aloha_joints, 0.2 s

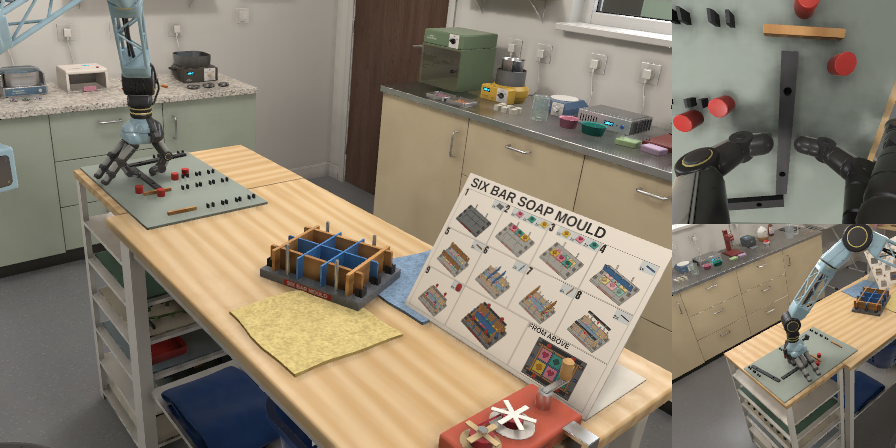R joints -1 60 26 90 -36 39 -117, 756 226 21, 0 0 -100, -94 33 0, 24, tips 0 -25 158, 30 125 156, 0 22 160, -30 125 157. Torso joints 627. Camera -442 -1201 681, 77 49 -40, 55 -83 5
[-0.011, 1.043, 0.448, 1.567, -0.634, 0.685, -2.038, 0.16, 0.000, -0.025, 0.158, 0.030, 0.125, 0.156, 0.000, 0.022, 0.160, -0.030, 0.125, 0.157, 0.627]

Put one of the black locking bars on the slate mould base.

[-0.015, 1.056, 0.442, 1.562, -0.640, 0.673, -2.034, 0.15, 0.000, -0.025, 0.158, 0.030, 0.125, 0.157, 0.000, 0.022, 0.160, -0.030, 0.125, 0.157, 0.627]
